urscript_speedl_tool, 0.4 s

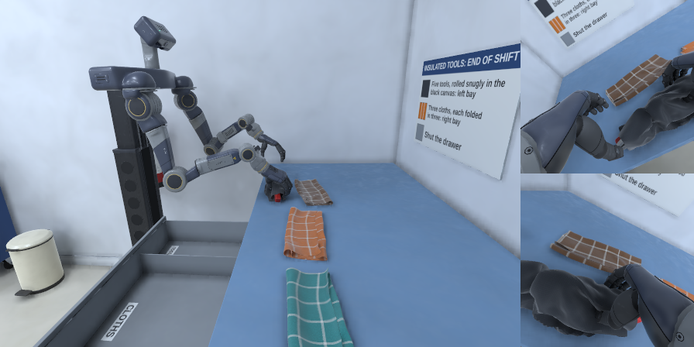R 68 436 1133, 8 96 25, 99 -5 -11, 43, tips 15 17 124, 21 76 125, 4 75 125, -12 75 122, -27 77 110. L 48 350 1333, 7 98 -18, -99 9 11, 79, tips 15 0 124, 21 -94 125, 4 -94 125, -13 -95 122, -28 -95 107. Base. Camera 1282, -1 30 95, 100 4 0

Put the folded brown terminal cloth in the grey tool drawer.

speedl(in_tool([0.001, 0.000, 0.000, 0.02, 0.00, 0.01]), a=5) # right
rq_move(112) # right
set_thumb([-0.001, -0.009, 0.000]) # right
set_index([0.000, 0.010, -0.001]) # right
set_middle([0.000, 0.014, 0.000]) # right
set_ring([0.000, 0.014, 0.000]) # right
set_little([0.000, 0.015, 0.000]) # right
speedl(in_tool([0.000, 0.000, 0.000, 0.00, 0.00, 0.00]), a=5) # left
rq_move(45) # left
set_thumb([0.000, 0.000, 0.000]) # left
set_index([0.000, 0.000, 0.000]) # left
set_middle([0.000, 0.000, 0.000]) # left
set_ring([0.000, 0.000, 0.000]) # left
set_little([0.000, 0.000, 0.000]) # left
set_base([0.000, 0.000, 0.000])
